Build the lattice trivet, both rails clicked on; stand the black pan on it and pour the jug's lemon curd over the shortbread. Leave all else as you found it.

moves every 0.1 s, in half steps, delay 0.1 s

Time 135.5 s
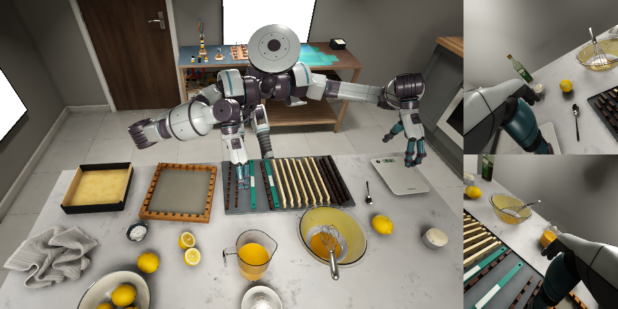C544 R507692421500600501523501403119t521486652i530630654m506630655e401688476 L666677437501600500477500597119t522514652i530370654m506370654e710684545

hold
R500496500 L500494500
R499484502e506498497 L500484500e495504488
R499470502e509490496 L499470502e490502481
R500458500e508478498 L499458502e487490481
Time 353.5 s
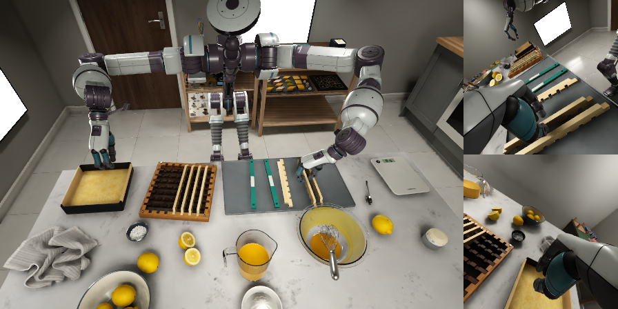C544 R380685429500600500496500400015t521540653i530575654m506576655e329646557 L583717436501600499600499507015t522460654i530425654m506425655e654629531

L496510500
L496508500
hold
hold
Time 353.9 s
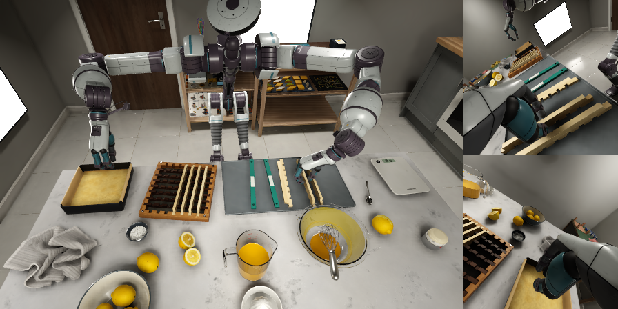C544 R380685429500600500496500400015t521540653i530575654m506576655e329646557 L582719436500600499600500507015t522460654i530425654m506425655e654630530

hold
L502500501t500495500i500503500m500504500
L504500500t500494500i500504500m500505500
Li500505500m500505500
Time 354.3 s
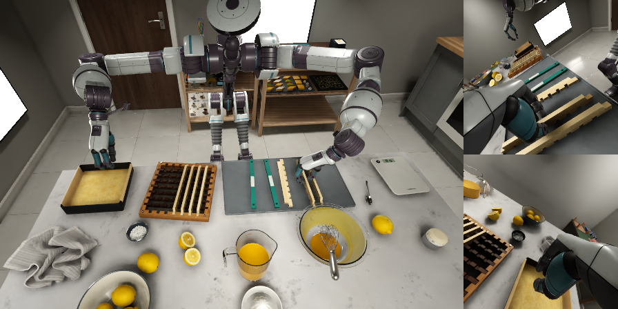C544 R380685429500600500496500400015t521540653i530575654m506576655e329646557 L582719436500600499600500507011t522457654i530426655m506427655e654630530

L502498501t500496498i500502499m500501499
L500490500t501489496i500505498m500503498
L500478500t501485495i500508497m500504498
L500456500t501485495i500509497m500505498
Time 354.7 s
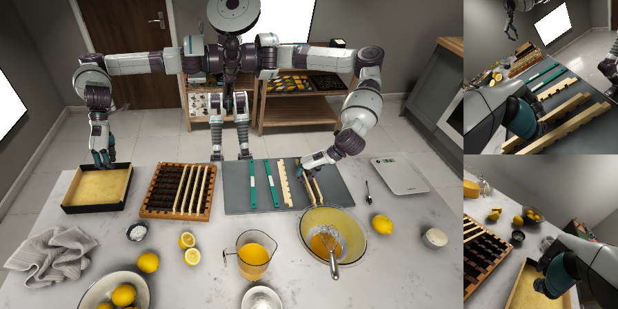C544 R380685429500600500496500400015t521540653i530575654m506576655e329646557 L583718436500600499600500507006t522454653i530428654m506428654e654630531

L497440501t501484494i499510496e500470512
L489440499m501506497
L478454499t501485495
L455476498t502484495i500511497
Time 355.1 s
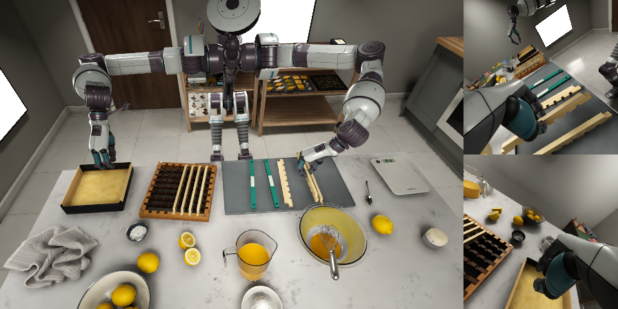C544 R380685430500600500496500400015t521540653i530575654m506576655e329647557 L581706436500600498600500507005t522453652i529428654m506429654e654625532

L434490495500502500500t502483494i500511496
L414498493500504500500
L401500493499504502500
L394500493t502484495e459484447
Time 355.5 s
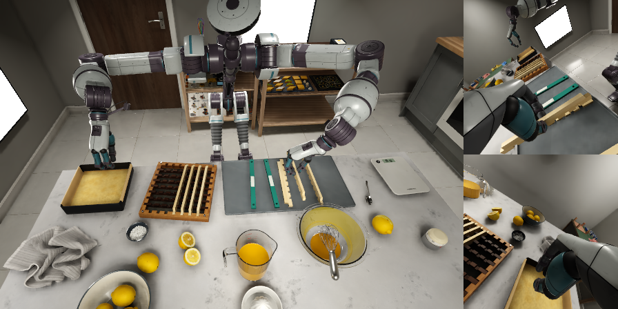C544 R380685429500600500496500400015t521540653i530575654m506576655e329647557 L566704435500600499600500505004t522453653i530429654m506429654e650622527

L392500492499502502500e454478447
L392498492497504501500
L392502492499504502500i500510497
L392502492498504503500t501485495i500509497m500505498
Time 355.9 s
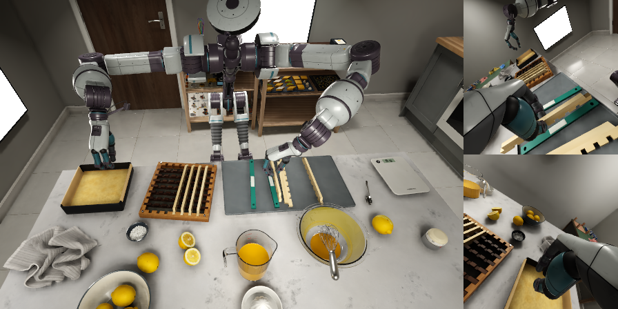C544 R380685429500600500496500400015t521540653i530575654m506576655e329646557 L543704433500600498600500503005t522454653i530429654m506429654e640618515

L395500491
L395498491499504502500t501486495
L394498493499504502500t501487496
L391500494i499509497
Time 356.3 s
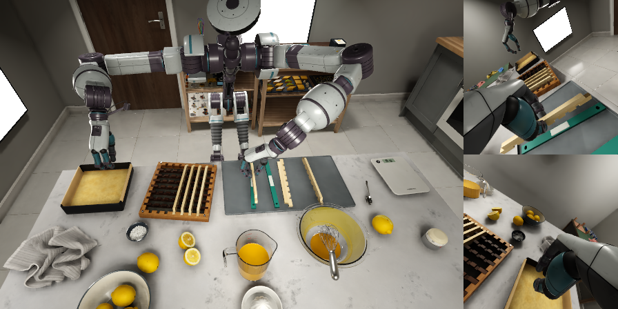C544 R380685429500600500496500400015t521540653i530575654m506576655e329646557 L520704432498600498600502500005t522454653i530428654m506428654e627616503

L392500492498502503500i499508497e424486451
L395500491498504503500t501487496e425492453
L395500491
L394500493497504501500t501488496m500504498
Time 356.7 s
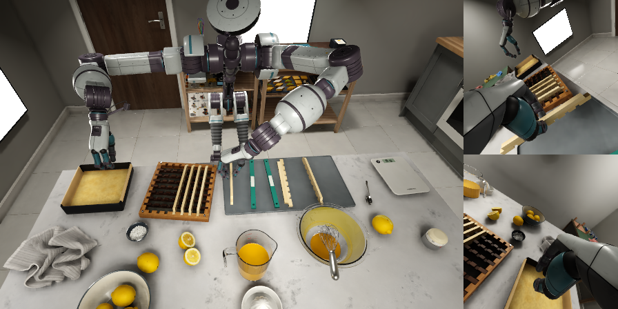C544 R380685429500600501496501400015t521540653i530575654m506576655e329646557 L496704430497600497600503497005t522454653i529428654m506429654e611614492

L392500492
L392498492498504503500
L392498492498504503500
L395500491
